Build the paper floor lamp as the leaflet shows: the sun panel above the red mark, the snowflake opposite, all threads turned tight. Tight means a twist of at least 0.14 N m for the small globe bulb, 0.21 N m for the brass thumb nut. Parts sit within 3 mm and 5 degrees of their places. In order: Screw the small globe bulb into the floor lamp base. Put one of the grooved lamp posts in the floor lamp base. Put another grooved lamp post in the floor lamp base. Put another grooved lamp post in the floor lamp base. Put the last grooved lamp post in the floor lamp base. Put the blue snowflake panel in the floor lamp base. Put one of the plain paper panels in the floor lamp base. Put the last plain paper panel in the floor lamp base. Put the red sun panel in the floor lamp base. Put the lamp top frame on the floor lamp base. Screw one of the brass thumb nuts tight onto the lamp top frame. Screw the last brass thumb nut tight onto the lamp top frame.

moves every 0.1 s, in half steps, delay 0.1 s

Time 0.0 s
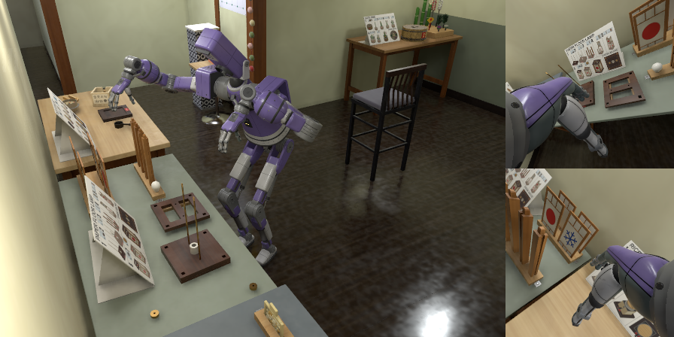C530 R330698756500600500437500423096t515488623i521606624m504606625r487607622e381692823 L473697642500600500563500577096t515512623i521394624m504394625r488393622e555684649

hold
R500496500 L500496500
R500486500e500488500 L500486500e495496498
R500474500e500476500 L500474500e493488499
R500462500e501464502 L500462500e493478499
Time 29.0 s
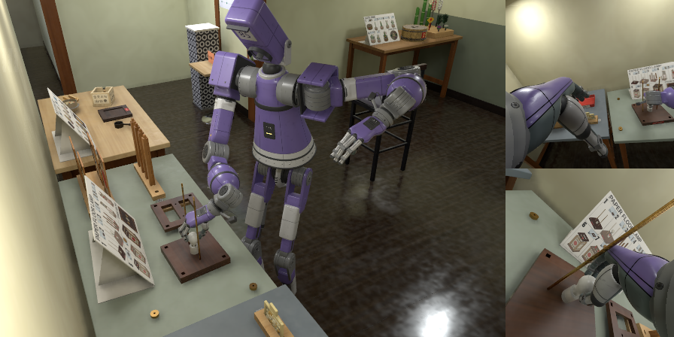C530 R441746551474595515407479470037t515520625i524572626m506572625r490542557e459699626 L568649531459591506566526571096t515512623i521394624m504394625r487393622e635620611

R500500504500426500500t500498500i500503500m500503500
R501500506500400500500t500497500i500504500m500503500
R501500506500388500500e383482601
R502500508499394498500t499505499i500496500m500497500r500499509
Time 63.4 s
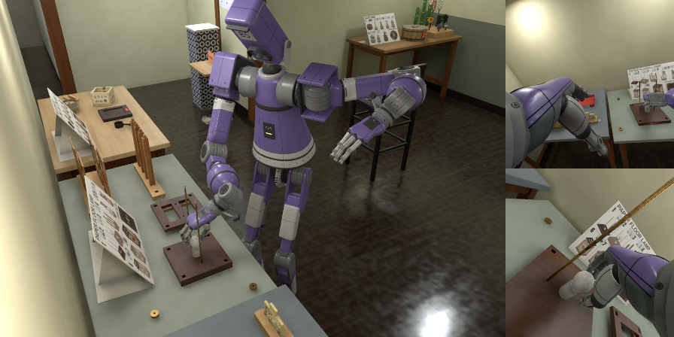C530 R442747551472595510414479453042t514518624i523576625m506575625r490541561e456701631 L568649531459591506566526571096t515512623i521394624m504394625r487393622e635620611

R500500504500434500500t501503500i500498500m500498500r500500504
R501502506500440500500t501505500i500496500m500496500r500500502
R500502504499456498500i501500500
R503502501499476498500t500504500i500499500m500496500
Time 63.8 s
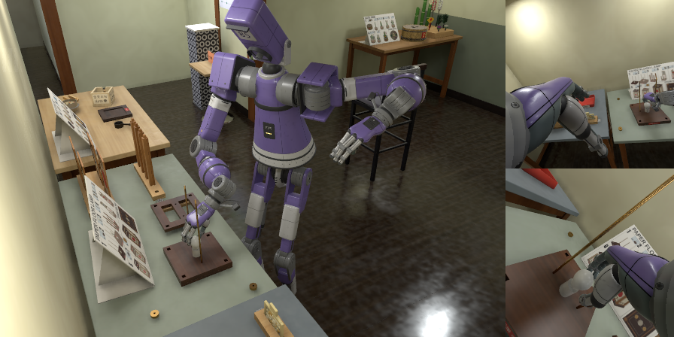C530 R442747551469595498441479422040t515520624i523577625m506574625r490540566e443701642 L567649531459591506566526571096t515512623i521394624m504394625r487393622e635620611

Rt500504500i500499500m500496501
R503500501500506500500i500499500m500496501
R502500499500516500500t500504500i500499500m500496500
R502500499502522499500t500504500i500499500m500499500e519502479
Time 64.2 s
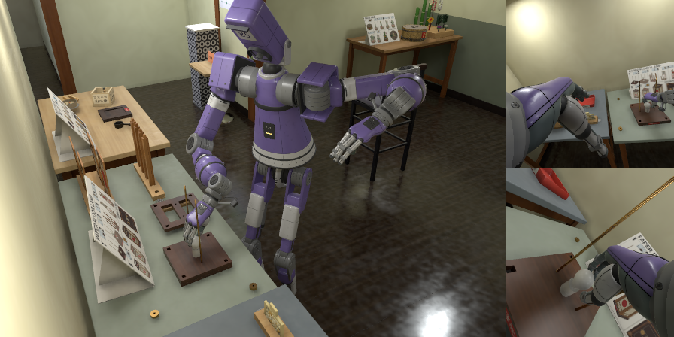C530 R442747551470595494448479417034t515525624i524579626m506569626r490540566e441701645 L567649531459591506566526571096t515512623i521394624m504394625r487393622e635620611

R502500499500524500500
R499500498500522500500t500504500
R499500498500520500500
R499500498500516500500t500499500m500499500
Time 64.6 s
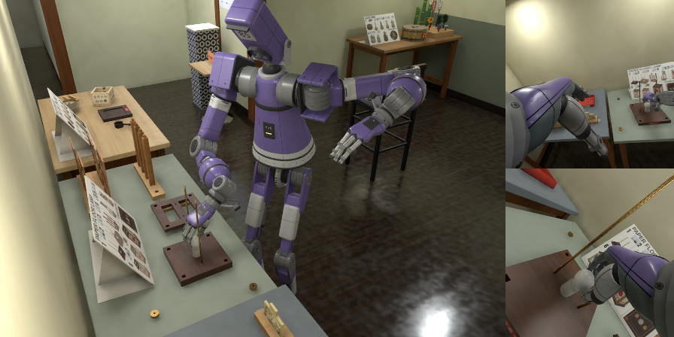C530 R442748551470595500434479428030t515529624i524579626m506569626r490540566e446702640 L568649531459591506566526571096t515512623i521394624m504394625r487393622e635620611

R499500498500514500500t501507498i500495499m500495498r500500499
R499500498500512500500t501513496i500493499m500492497r500500497
R500500500500510500500
R502498499t502514496i499493499r500500497
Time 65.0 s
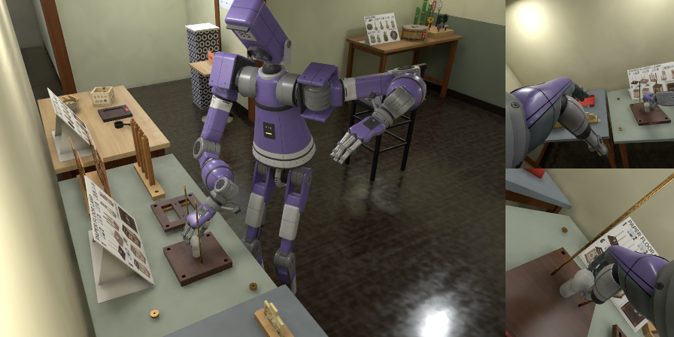C530 R442748551470595503427479435025t514530624i524576625m506564624r490540564e449702637 L567649531459591506566526571096t515512623i521394624m504394625r487393622e635620611

R501498497500502500500t502516495i499492499m500496499r500500497
Rt503519494i499490498m500494498
Rt503522492i499489498m500493497r500500497
Rt504524491i499488498m500493497r500500497
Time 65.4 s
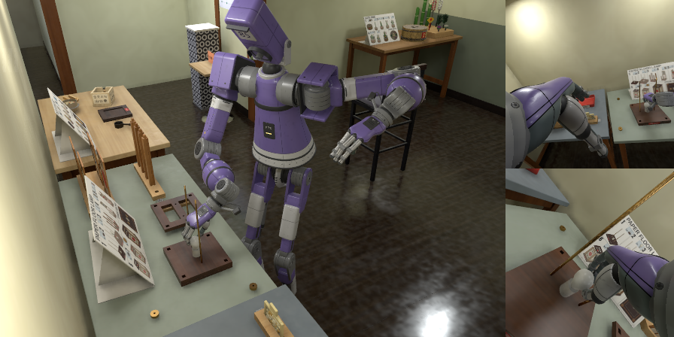C530 R442748551470595504426479436023t514531624i524575625m506562624r490540561e450702637 L567649531459591506566526571096t515512623i521394624m504394625r487393622e635620611

Rt504527489i499487497m500492497
Rm500494497r500501497
Rt504527489i498484497m500494498
Rt505522491i498484497m499494498
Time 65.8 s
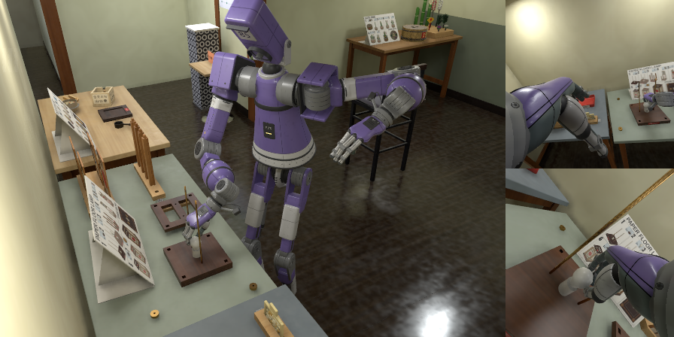C530 R442748551470595504426479436003t513545619i523571624m506556621r490541557e450702637 L567649531459591506566526571096t515512623i521394624m504394625r487393622e635620611

Rt505514494m499495499r500501499
Rt505511495i499490498
Rt504500500i500496499m501503501r500500502
Rt503481505i501504501m501514503r500499506
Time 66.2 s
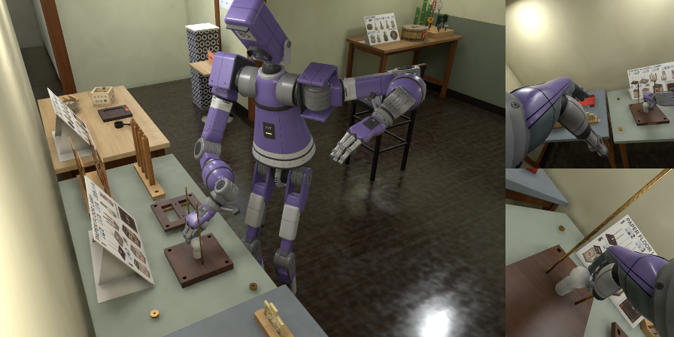C530 R441748551470595504426479436000t513547619i522568624m505555622r490542556e450702637 L567649531459591506566526571096t515512623i521394624m504394625r487393622e635620611

Rt502471505i501508501m501520503
R506502499500494500500t503469505i501508501m500517503r500499505
R509502491500482500500t502478501i501506500r500500504
R509500487500470500500t500507500i500501500m500496500r500500505
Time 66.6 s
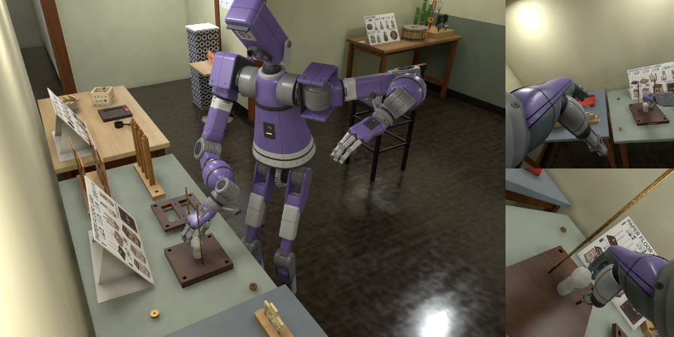C530 R443748550470595502430479432045t516516624i524577625m506575625r490540563e449702637 L568649531459591506566526571096t515512623i521394624m504394625r487393622e635620611

R505500493499462498500t500511500m500495500r500500503
R502500499499464498500t499509500i499500500m500495500
R501500502500478500500t500505500i500501500m500495500
R500500500500496500500t500504500m500495500
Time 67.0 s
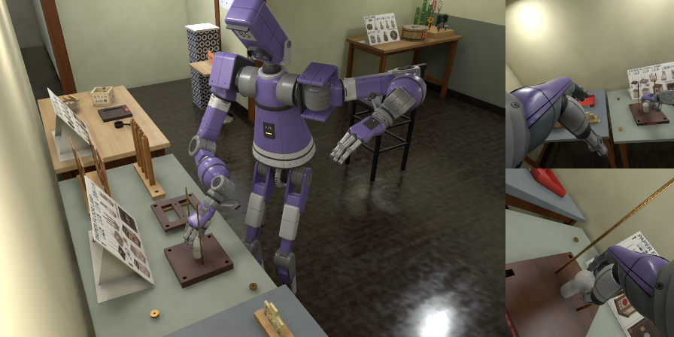C530 R443747549470595495446479418033t515526624i523579625m506570625r490540566e444701641 L567649531459591506566526571096t515512623i521394624m504394625r487393622e635620611

R502500499500508500500t500503500m500500499e504500491
R502500499500516500500t500500499m500498499e513502485
R502500499500522500500t501511497i500494500m500493498r500500498
R499500498500522500500t503522493i499488499m500487496r500500497
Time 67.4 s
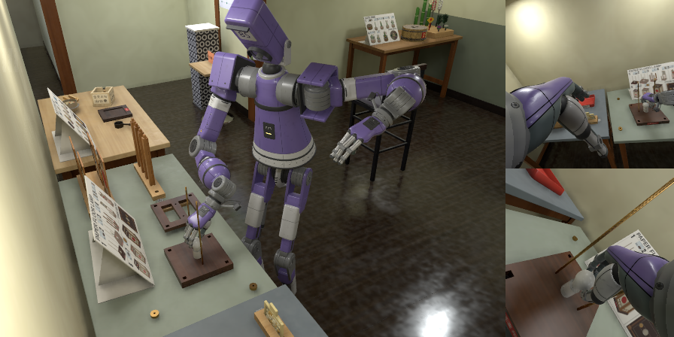C530 R443748549470595498441479422031t515528624i524579625m506569625r490540566e444701640 L567649531459591506566526571096t515512623i521394624m504394625r487393622e635620611

R501500497500520500500t503528489i499485497m500485494
R501500497500520500500t504527490m500487495r500500497
R501498497500516500500t504527489i498485497r500500497
R503498496500514500500
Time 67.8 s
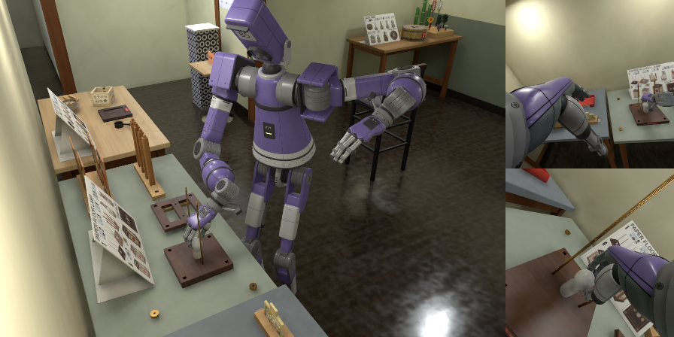C530 R443748549470595503429479433023t514531623i524576625m506563624r490540562e450702636 L567649531459591506566526571096t515512623i521394624m504394625r487393622e635620611

R503498496500512500500t506527489r500500497
R503498496500510500500
R502496495t506526490r500501497
Rt505521492i499484497m499493498
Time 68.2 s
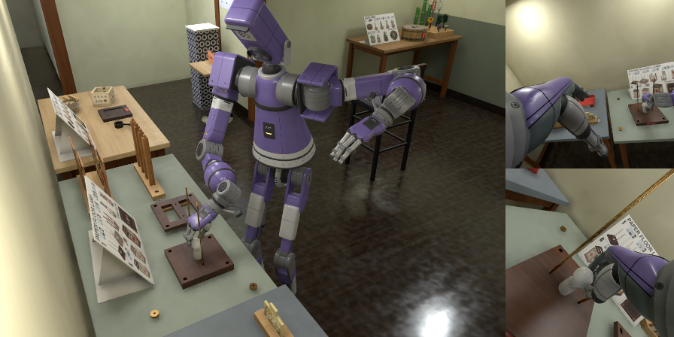C530 R443748549470595505424480438006t515542620i522572625m506554620r490541559e452702634 L567649531459591506566526571096t515512623i521394624m504394625r487393622e635620611

Ri499485496m499496499r500501498
Rt504517493i500488497m500496499
Ri500488497m500495499r499501499
Rt505516493r499501499
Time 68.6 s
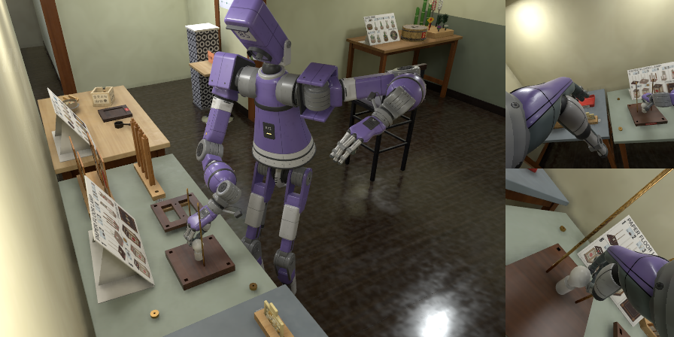C530 R443748549470595506424480438000t513546620i523569624m506553621r490542557e452701633 L567649531459591506566526571096t515512623i521394624m504394625r487393622e635620611

Rt505516493i499488497m500493498
Rt505517492i499487497r500501499
Rm500492497
Rt502513494i499489497m499491496
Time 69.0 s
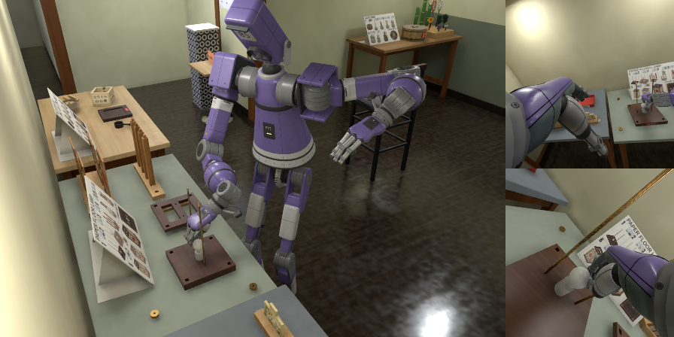C530 R443748548470595506424479438000t516551619i523565624m506554623r490543555e452701633 L567649531459591506566526571096t515512623i521394624m504394625r487393622e635620611

Rt502510495i499491497m499493497r500500501
Rt500495501i500498499m500504500r500498503
Rt500475505i501507501m501517502r500498505
Rt500467505i501511501m501521502r500498509
R510502493497492499500t501465505i501512501m500518502r500499508
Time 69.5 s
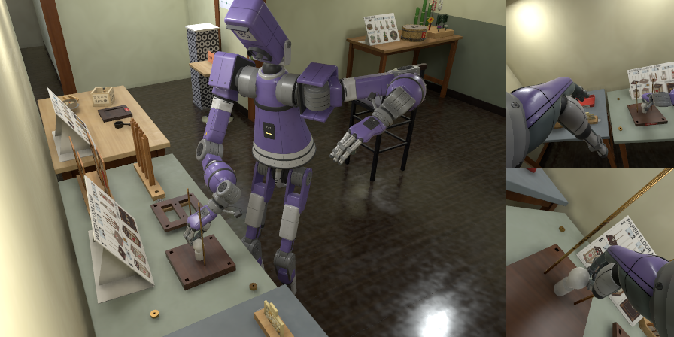C530 R443747548470595505424479438010t514541621i523568625m506563624r490541559e452701633 L567649531459591506566526571096t515512623i521394624m504394625r487393622e635620611

R520502477499476498500t501477501i500508500r500500507
R522500471499462498500t500507500i500496500m500496500r500500503
R513498485499458498500t500512500i500495500m500496500r500500501e462494519
R504500498500466500500t500510500m500496500e459494525
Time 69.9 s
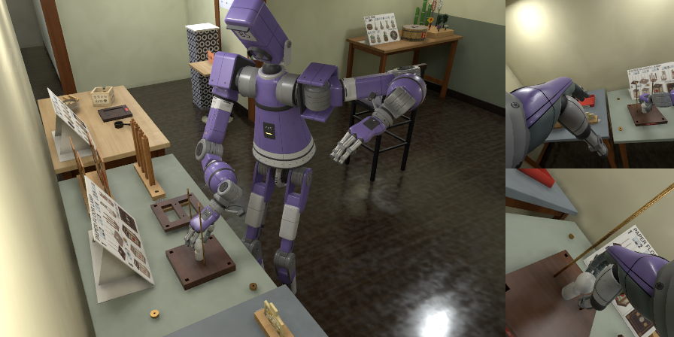C530 R447747544470595500435479427046t515515624i524577625m506575625r490540567e451701633 L568649531459591506566526571096t515512623i521394624m504394625r487393622e635620611

R501500502500482500500t500501500i500498500m500501500
R500502500500498500500t500511497i499495499m500495498r500500498
R500500500499510498500t501522494i499489498m500489497r500500497
R500500500499518498500t502531490i498485497m500485495
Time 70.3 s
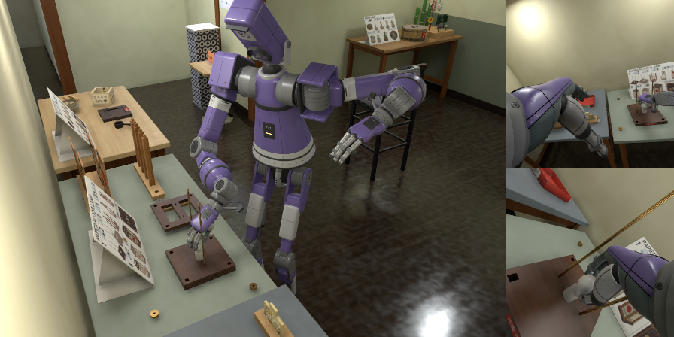C530 R447748544470595496445479419034t515523624i524572625m506572625r490540566e447700636 L567649531459591506566526571096t515512623i521394624m504394625r487393622e635620611

R499500498500522500500i498485496r500500497
R499500498500522500500t504530490m499485495r500500497
R499500498500522500500
R498500501501520502500t507531490i498487497r500500497
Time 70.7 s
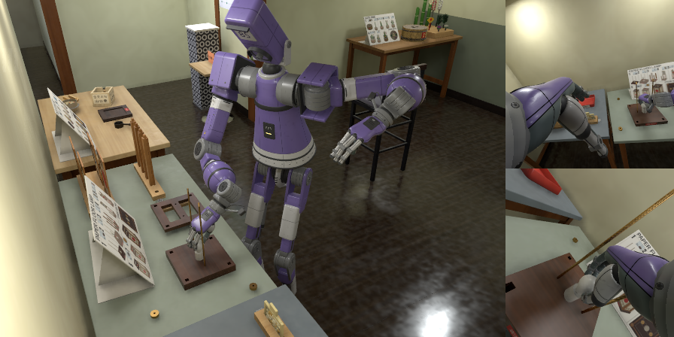C530 R447748543470595500434479428032t512524624i524570625m507572625r490540562e452701632 L568649531459591506566526571096t515512623i521394624m504394625r487393622e635620611

R498498501501516502500
R498498501502514499500
R498500501502514499500t508531489r500501497
R498500501500510500500
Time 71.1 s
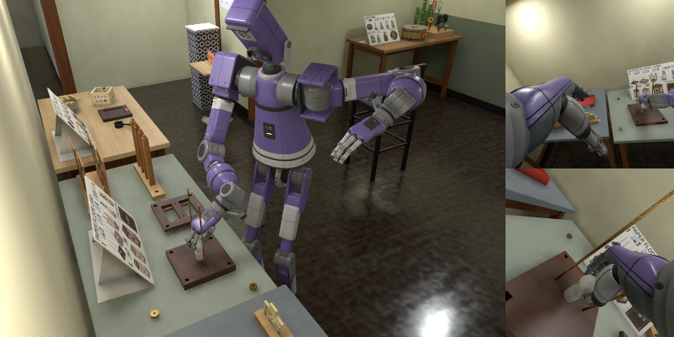C530 R447748543470595503427479435032t512524624i524571625m506572625r490540559e454700630 L568649531459591506566526571096t515512623i521394624m504394625r487393622e635620611

hold
Rt509531490r500501499
hold
hold
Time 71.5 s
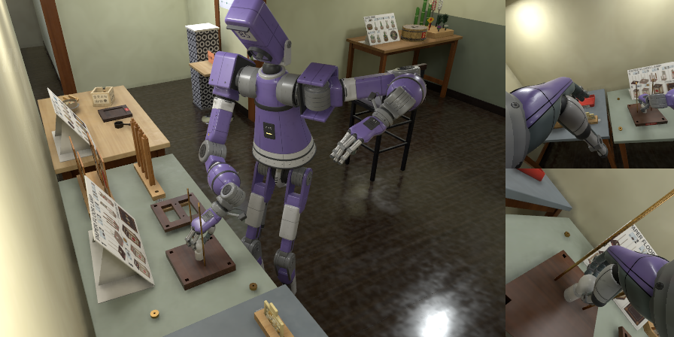C530 R447748543470595504425479437032t513524624i525571625m506572625r490541557e456700629 L568649531459591506566526571096t515512623i521394624m504394625r487393622e635620611

Rr500501499
hold
hold
R500500500500498500500t505518496i498492499m500492498
R501500502500494500500t500502500i500499500m500499500r500500501
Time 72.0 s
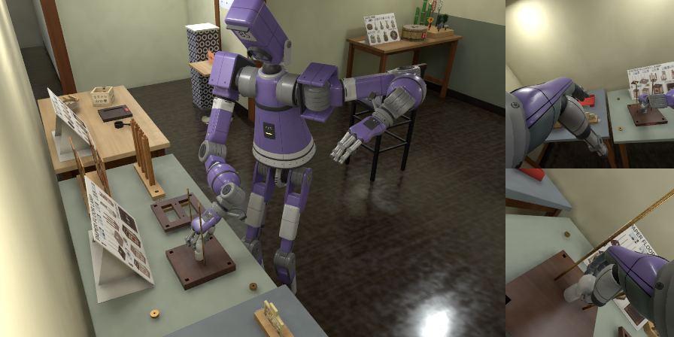C530 R447748543470595504425479437032t513524624i525571625m506571625r490543556e455700629 L568649531459591506566526571096t515512623i521394624m504394625r487393622e635620611

R501500502500492500500t500499500i500501500m500501500
R501496502502492499500t500501500
R501478502502494499500t500500499
R506458504i499500500m500500499
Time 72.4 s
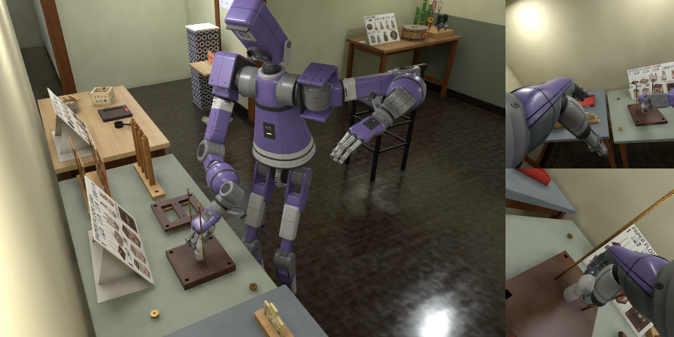C530 R447746544470595503429479432037t513521625i525573625m506573625r490543557e453701631 L567649531459591506566526571096t515512623i521394624m504394625r487393622e635620611

R529448517500498500500t500494499i500505500m500506500r500499501
R554452538500498500500t501490500i500509500m500509500r500498504e504508516
R570462555i500507500m500507500r500499505e511514521
R564466562t501498500i499501500m500501500r500499506e513516527
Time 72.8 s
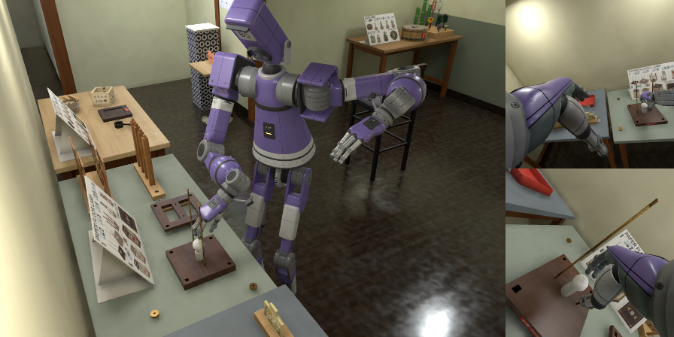C530 R455737549470595501430479432049t514515624i525579625m506579625r490541559e453701633 L567649531459591506566526571096t515512623i521394624m504394625r487393622e635620611

R519464569501502497500t501499500i499500500m500499500r500499505
R461460571500504496500t501501500r500499504
R428460571500504496500
R419462567500504496500e436490561
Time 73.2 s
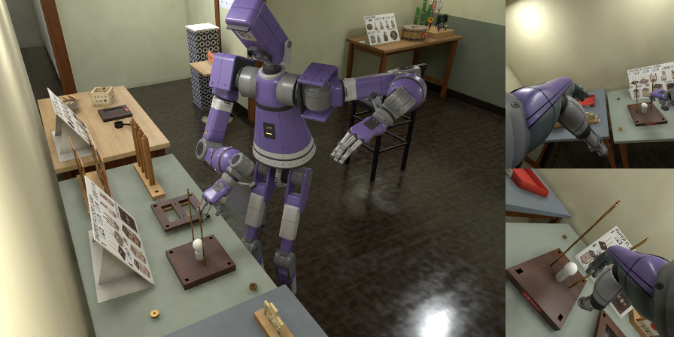C530 R453727566472596501429480433050t515514624i524580625m506580625r490540565e447704645 L567649531459591506566526571096t515512623i521394624m504394625r487393622e635620611

R418462565502506495500r500500501e435484559
R418460563502506495500t500501500e439480562
R419462562500504496500i500499500e443476564
R419462562500504496500i500499500e444470568
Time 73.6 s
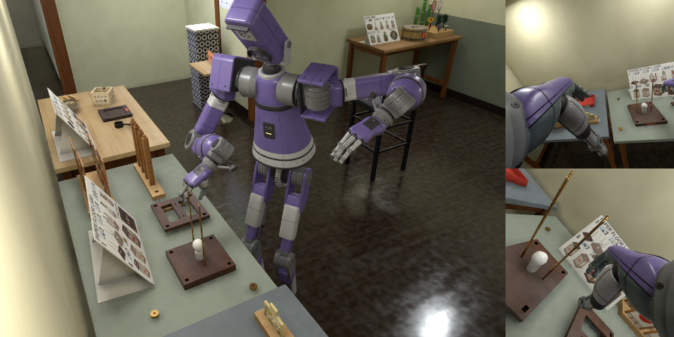C530 R438720578476597502426483435050t515514624i524580625m506580625r490540566e437701656 L568649531458591506566526571096t515512623i521394624m504394625r487393622e635620611

R419462562501504497500m500499500e447464569
R418460563501504497500m500501500e447456573
R418462563500504496500m500499500e452448578
R418462563500506496500m500501500e455440580
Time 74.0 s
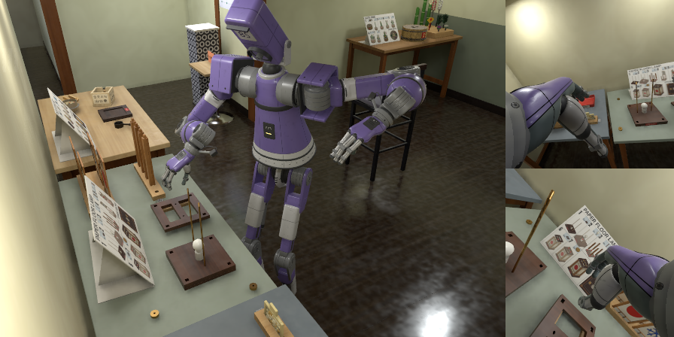C530 R419711594480598502424485437049t515515624i524579625m506580625r490540566e423690676 L567649531458591506566526571096t515512623i521394624m504394625r487393622e635620611

R418462563500506496500m500499500e458432581
R419462562500504496500t500501500i500499500
R418460565500504496500t500505500i500498500m500498500r500500499
R418458565498504496500t500501500i500499500r500499500
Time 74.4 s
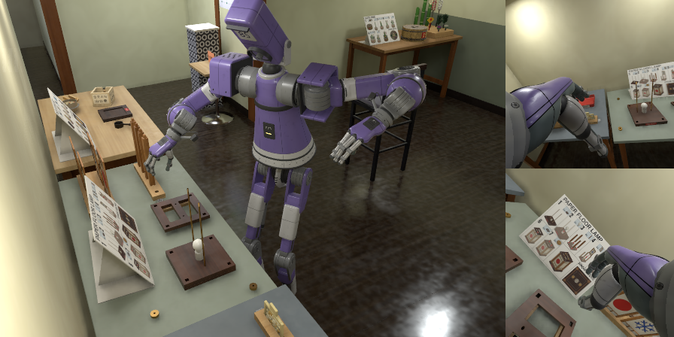C530 R401702607483599503421488440047t515516624i524578625m506579625r490540566e415674694 L567649531458591506566526571096t515512623i521394624m504394625r487393622e635620611

R419460562498504496500t500505500i500498500m500498500r500500499e502430575
R420460560500504496500t500499500i500499500m500499500r500500501e520470557
R417458562500506496500i500499500e529498546
R416460564498506496500e529510532
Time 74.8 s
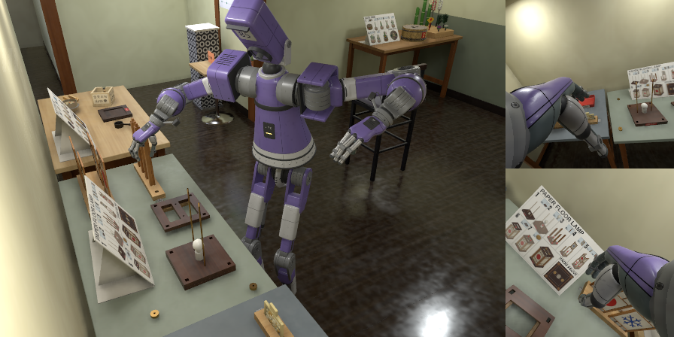C530 R384694621487599502419491442044t515518624i524577625m506577625r490540566e418665708 L568649531458591506566526571096t515512623i521394624m504394625r487393622e635620611

R418460563499504498500
R417460566501504497500
R422462568500506496500
R427468577500506496500m500501500
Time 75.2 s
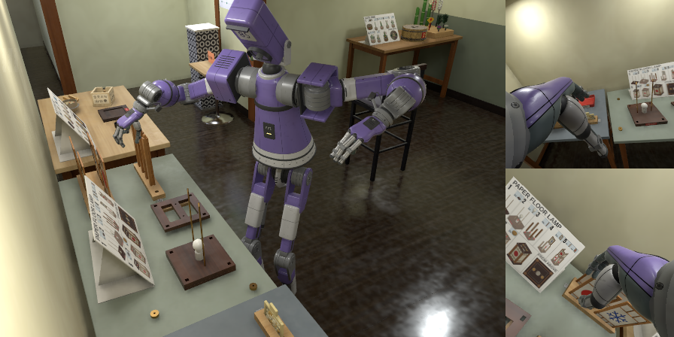C530 R367685635491600502417493445045t515517624i524577625m506577625r490540567e422667711 L567649531458591506566526571096t515512623i521394624m504394625r487393622e635620611

R444478586500506496500t500504500i500498500m500499500r500500499
R464490598499506494500t500501500i500499500
R498508599499506494500t500505500i500497500m500498500
R527524594499506494500t500499500i501500500
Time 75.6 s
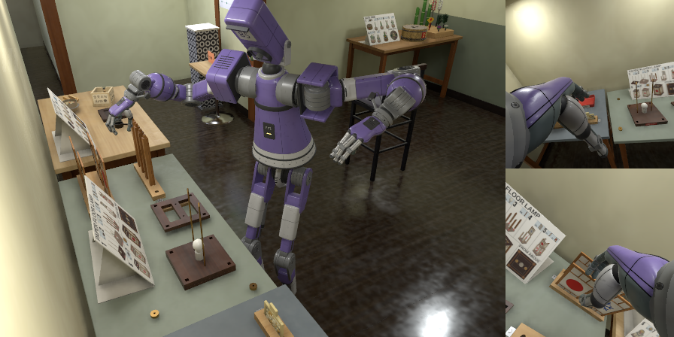C530 R360683655495600500415496448042t515519624i524575625m506576625r490540566e428671715 L567649531459591506566526571096t515512623i521394624m504394625r487393622e635620611

R548536583499506494500i500501500e577538533
R560540566499506494500i500501500
R556536550
R542528535501502497500
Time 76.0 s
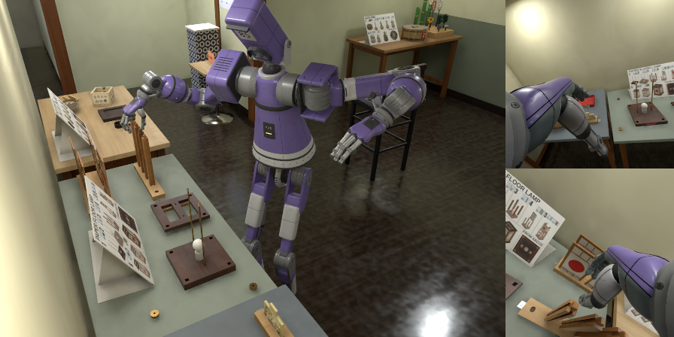C530 R370690669499600499413499451042t515518624i524576625m506575625r490540566e441678720 L568649531459591506566526571096t515512623i521394624m504394625r487393622e635620611

R522516518
hold
hold
hold
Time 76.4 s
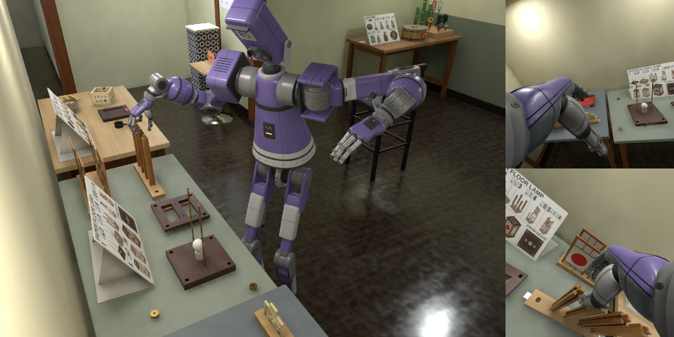C530 R374693673500600500412499452042t515518624i524575625m506575625r490540566e449681721 L567649531459591506566526571096t515512623i521394624m504394625r487393622e635620611

hold
R502522499t500502500i500498500m501498500
R502544499t500504500m500499500
R502558499t500502500i500498500
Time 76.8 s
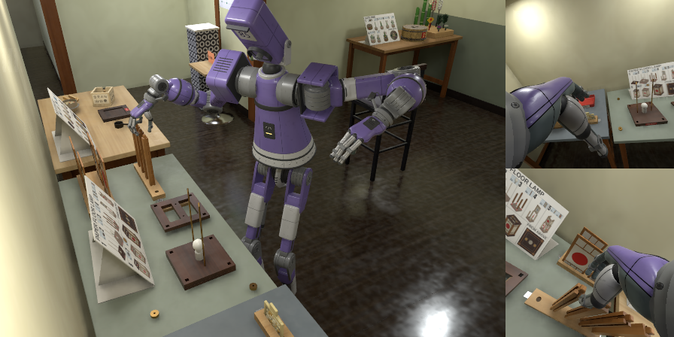C530 R374696673500600500412500452041t515519624i524575625m506574625r490540566e450681721 L567649531459591506566526571096t515512623i521394624m504394625r487393622e635620611

R503560501500502500500t500502500
R503560501t501507499i500496499m500496499r500500499
R503550501t500504500i500495500m500496500r500500501
R500530500t500503500r500500501
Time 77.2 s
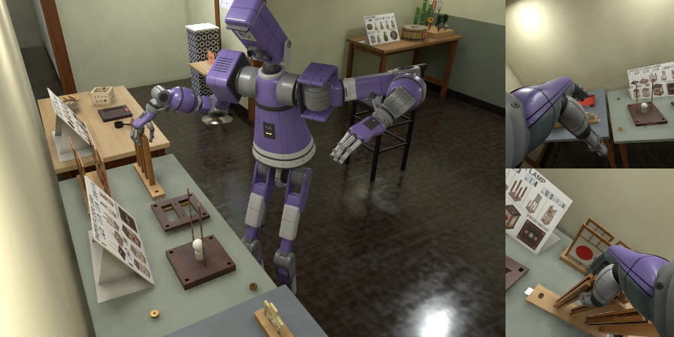C530 R375709673500600500412500453033t515524624i524572625m506572624r490540565e455685720 L567649531459591506566526571096t515512623i521394624m504394625r487393622e635620611

R500510500t499502501i500497501m500497501r500500501
Rt500503500i500495500m500496500
Rt500503500i500495500m500496500
Rt500505500i500494500m500496500
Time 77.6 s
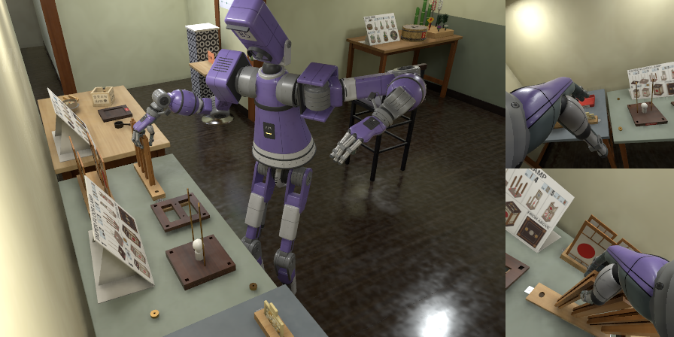C530 R375711673500600500412500452024t515527624i524565625m506567625r490540566e457687719 L567649531459591506566526571096t515512623i521394624m504394625r487393622e635620611

Ri500495500m500496500
Rt500499500i500499500m500496500
Rm500496500
Rt500505499i499496499m500499500
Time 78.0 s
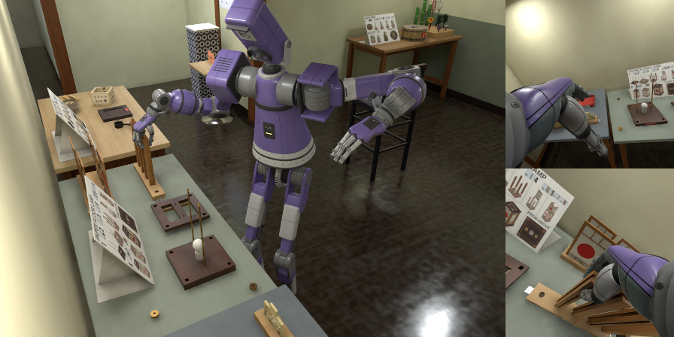C530 R375711673500600500412500452021t515527625i524563626m506564625r490540566e457686719 L568649531459591506566526571096t515512623i521394624m504394625r487393622e635620611

Rt501514497i499492498m500498499r500500498
R500496500t502521494i499490497m500495497r500500497
R500492500t502521494i499489497m500493497
R500486500m500492497r500500497
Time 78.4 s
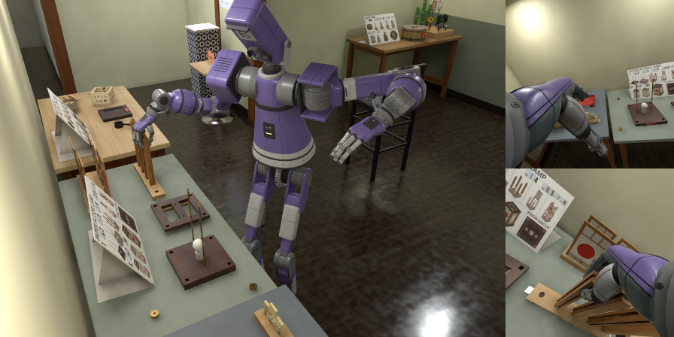C530 R375711673500600500412500453018t515530624i524562626m506564625r490540564e457686719 L567649531459591506566526571096t515512623i521394624m504394625r487393622e635620611

R500482500t502519494i498489496r500500497
R500474500
R500466500r500500497
R500464500
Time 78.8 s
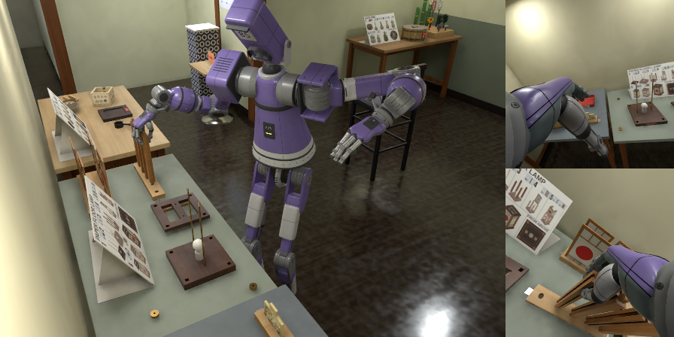C530 R375706673500600500412500453018t514530624i524562626m506564625r490540561e456685720 L567649531459591506566526571096t515512623i521394624m504394625r487393622e635620611

R500468500t503519494r500501497
R500480500
hold
Rr500501498
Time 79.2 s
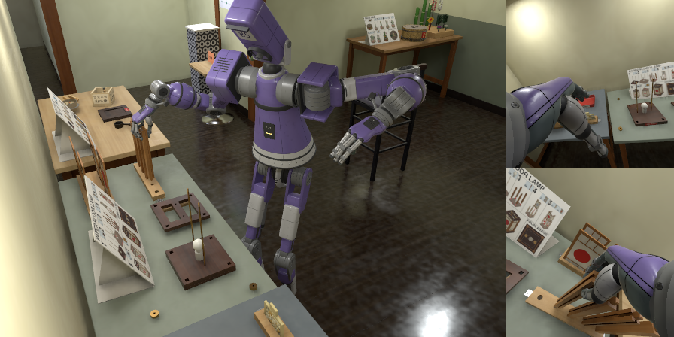C530 R375701673500600500412500453018t514530624i524562625m506564625r490541558e453683721 L567649531459591506566526571096t515512623i521394624m504394625r487393622e635620611

hold
R501500497
R508498480500494500500t504519494r500501499
R517496458500488500500
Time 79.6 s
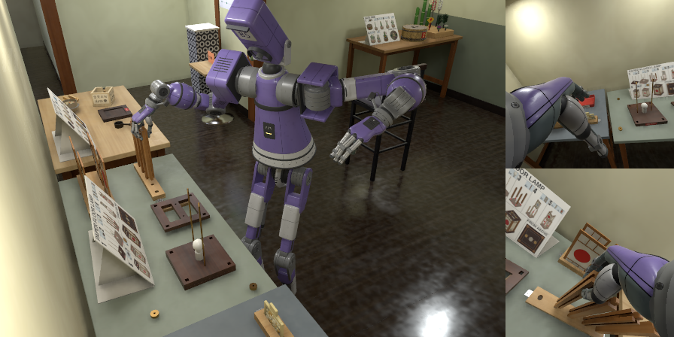C530 R375701672500600500412500452018t514530624i524562625m506564625r490542556e453683721 L567649531459591506566526571096t515512623i521394624m504394625r487393622e635620611

R527496433500482500500
R536494415500476500500
R539494407500474500500
R540494404499474498500
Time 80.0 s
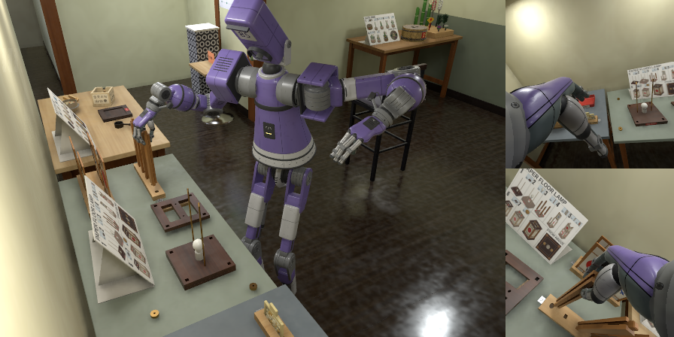C530 R381700657500600500420500439018t515530624i524562625m506563625r490543556e449683719 L567649531459591506566526571096t515512623i521394624m504394625r487393622e635620611

R540496402499472498500
R540496402500472500500
R541496403500474500500
R540496402497474499500
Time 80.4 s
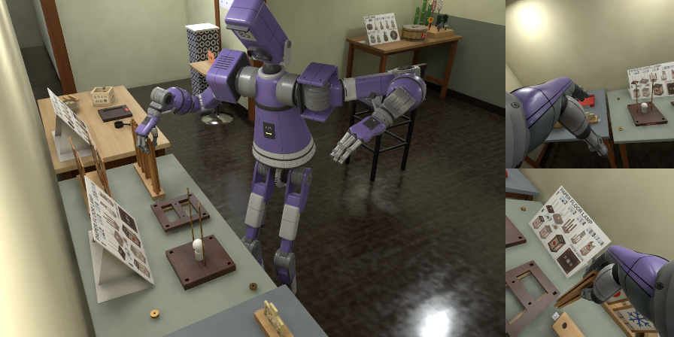C530 R391699633500600501436501423018t516530624i524562625m506563625r490543556e435681713 L567649531459591506566526571096t515512623i521394624m504394625r487393622e635620611

R540496402497472499500
R542498401497472499500
R542498401497472499500
R540498402499472498500
